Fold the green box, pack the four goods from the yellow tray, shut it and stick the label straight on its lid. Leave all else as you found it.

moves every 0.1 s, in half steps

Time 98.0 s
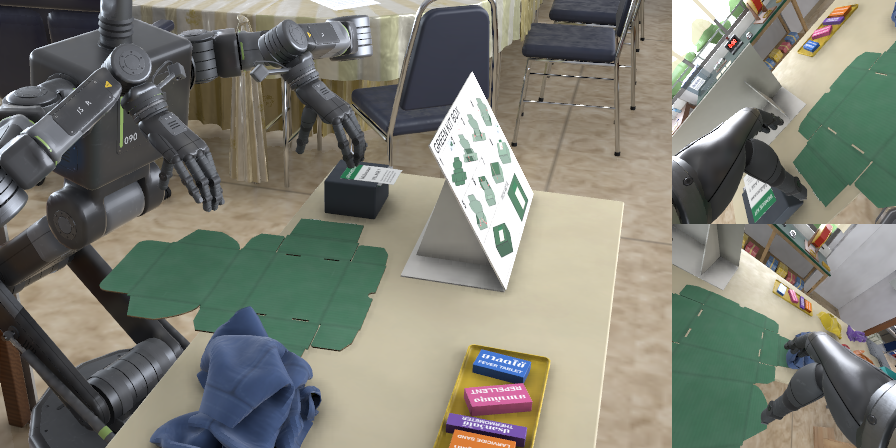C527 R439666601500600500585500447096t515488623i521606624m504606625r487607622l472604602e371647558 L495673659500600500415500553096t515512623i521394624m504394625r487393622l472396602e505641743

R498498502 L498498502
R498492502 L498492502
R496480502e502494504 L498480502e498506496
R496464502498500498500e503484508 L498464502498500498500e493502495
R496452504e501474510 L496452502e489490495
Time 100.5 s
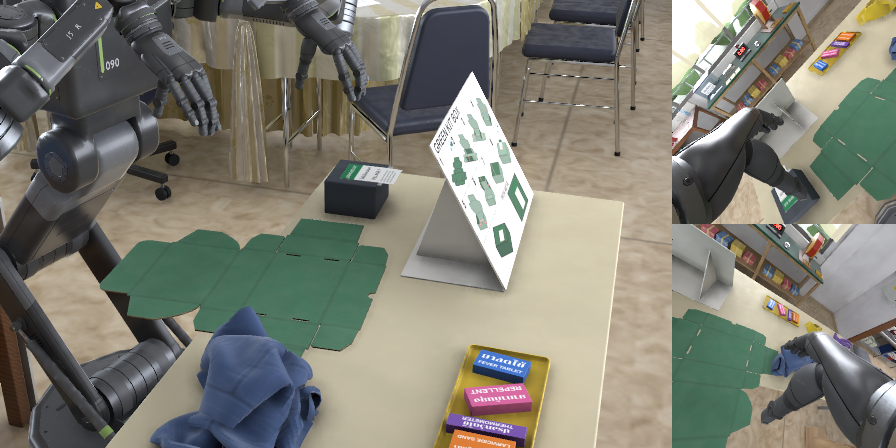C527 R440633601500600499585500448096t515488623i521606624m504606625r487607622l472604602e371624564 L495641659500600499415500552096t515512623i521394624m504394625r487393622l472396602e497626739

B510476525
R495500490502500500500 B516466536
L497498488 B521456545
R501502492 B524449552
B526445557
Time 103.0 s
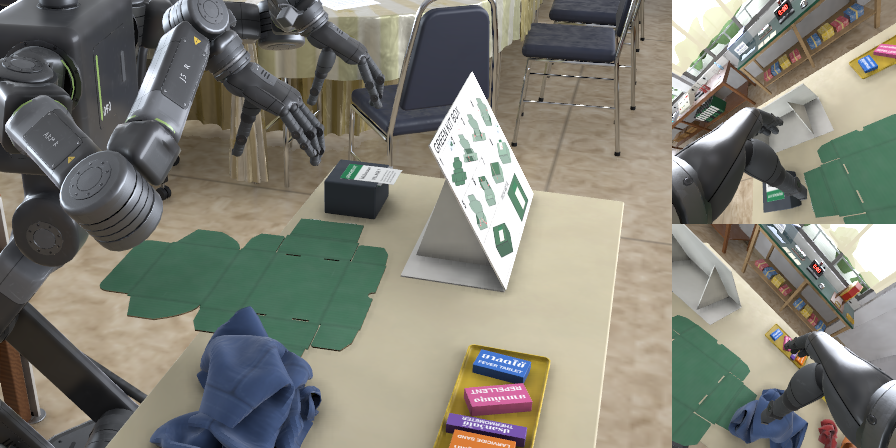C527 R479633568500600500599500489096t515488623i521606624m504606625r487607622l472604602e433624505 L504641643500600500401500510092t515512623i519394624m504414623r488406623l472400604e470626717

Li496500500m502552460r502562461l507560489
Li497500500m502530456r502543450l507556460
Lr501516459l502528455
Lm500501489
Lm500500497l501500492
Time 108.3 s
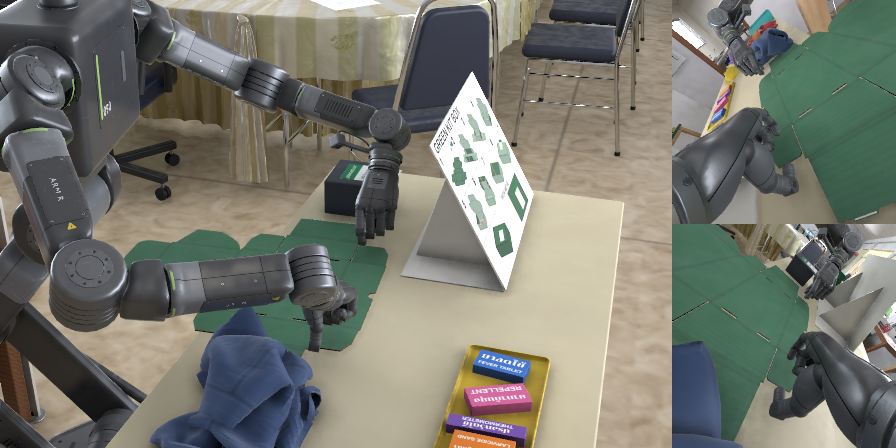C527 R495714566502599510523490597029t516517607i516578608m506543574r490540566l478539560e420657510 L514714645497599490524511597029t516484607i516422607m506456575r490460566l478461560e460657712

R496530500 L496530498
R496522502 L496522498
R498510504 L496512496
R498504504
L498500500
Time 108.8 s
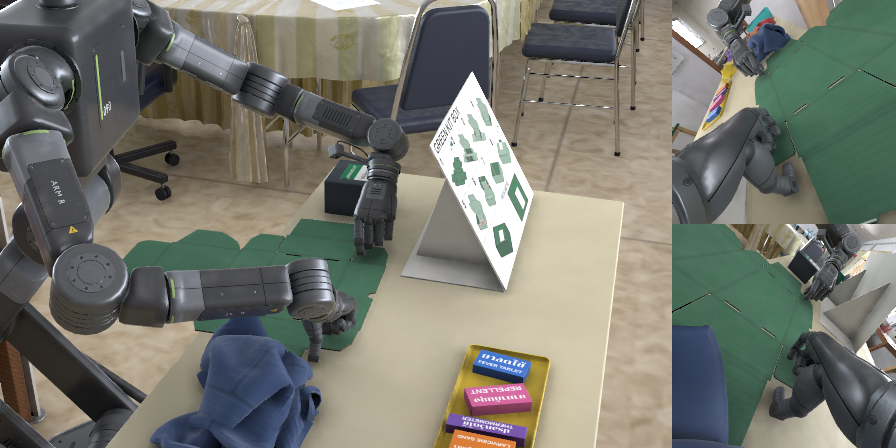C527 R495718566503599511523489597029t516516607i516578608m506543574r490540566l478539560e419659512 L514718645497599490524511597029t516484607i516422607m506456575r490460566l478461560e459659711

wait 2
R498504502t500499500 L498502500
R498506502 L498506500t500501500
hold
R498506500
hold
Rt501499500
R498506502
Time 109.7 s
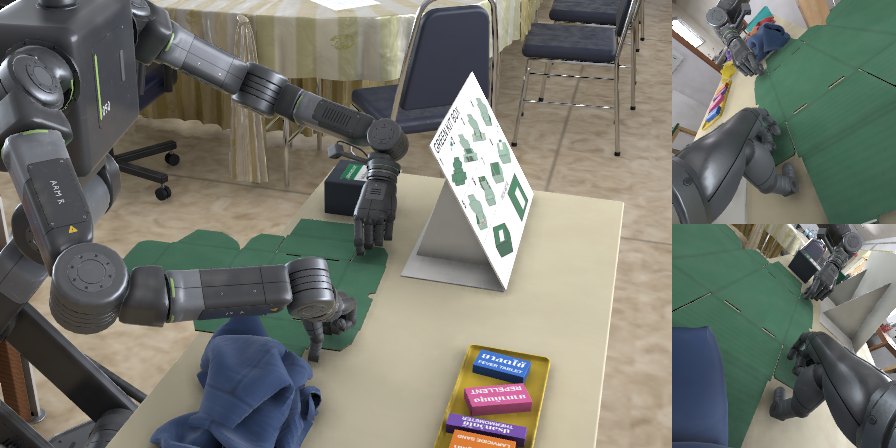C527 R495718566503599510524490597030t515516607i516578608m506543574r490540566l478539560e420659512 L514718645498599490524510597029t516484607i516422607m506456575r490460566l478461560e460659711

R501504508 L497504494
R502502516 L495502486
R502500522 L494500479t501501500
R502500522 L492500481
R502500516 L495500488
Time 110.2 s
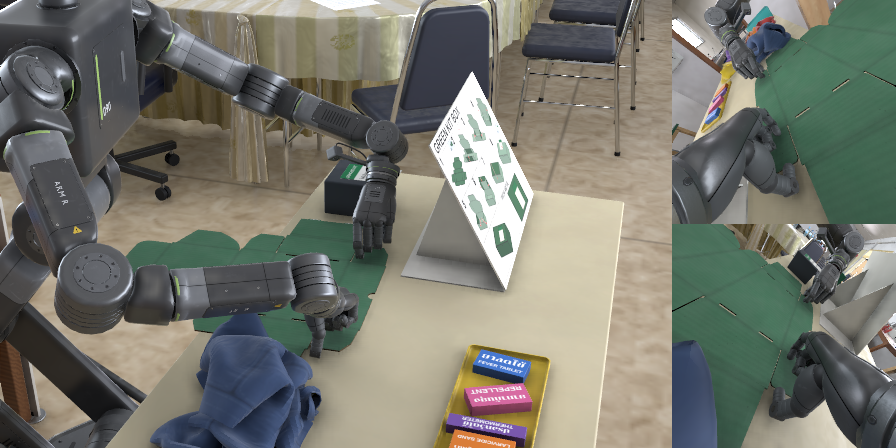C527 R495718569503599510524490597031t516515607i516578608m506543574r490540566l478539560e421660513 L513718642498600490523510597030t516485607i516422607m506456575r490460566l478461560e460659709

R501500512t500501500
R506500518502502500500 L504500502498502500500t500499500
R511500529502504500500 L513500507498504500500t500498500
R516500537502506500500t499503499 L519502510498504500500
R516502537502506500500t499504499 L519502510498504500500t499497499
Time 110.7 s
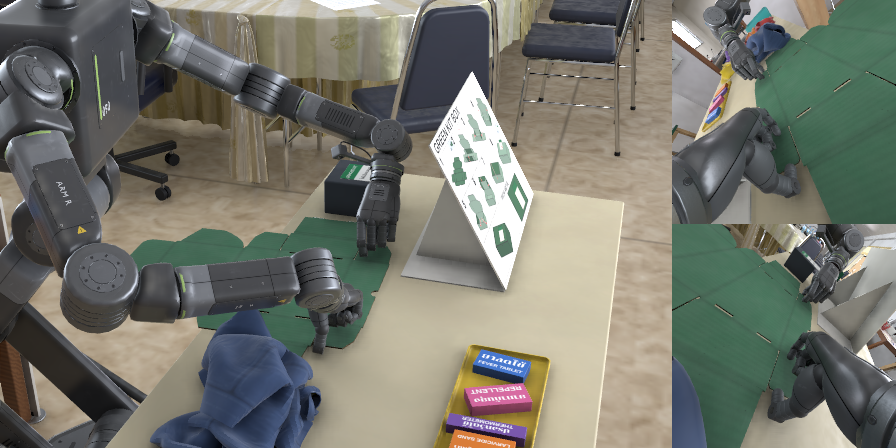C527 R498717572503600510526490596033t517513608i516578608m506543574r490540566l478539560e423660515 L516718644498600490525510596032t518486608i516422607m506456575r490460566l478461560e461658708

R511502529t498505498 L519502510500506500500t498496499
Rt498506498 L517502506t497496499
L510500501498504500500
Rt499505498 Lt496496499
hold
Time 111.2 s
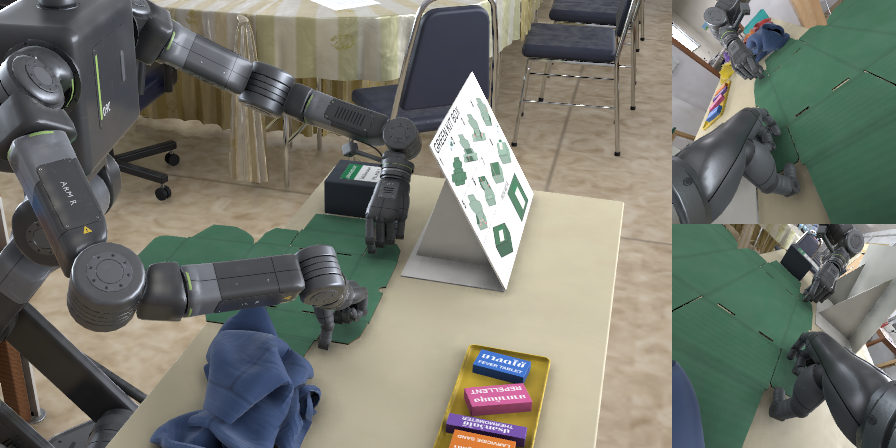C527 R499718574503599510528490595030t516516607i516578608m506543574r490540566l478539560e424661516 L520718646498600491528510596030t517485607i516422607m506456575r490460566l478461560e463657705

Rt499504498
hold
hold
hold
R499502510492500503500 Lt497496498
R501504508486498503500i500499500 L497500494498500500500
